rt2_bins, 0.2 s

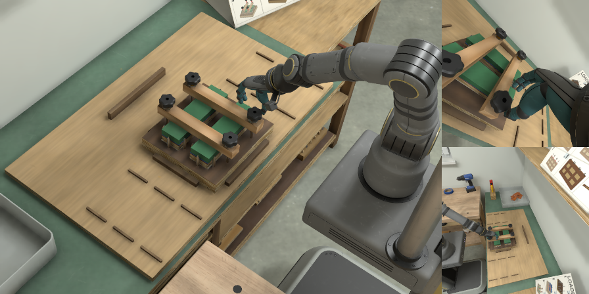R 423 41 146, 0 0 -100, 99 -12 0, 47, tips 5 11 104, 18 71 105, 3 71 105. Base. Camera -111 1003 1326, 34 -53 -78, -80 -60 6

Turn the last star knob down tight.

0 132 141 128 128 126 139 78 130 126 128 128 128 128 128 128 128 128 128 128
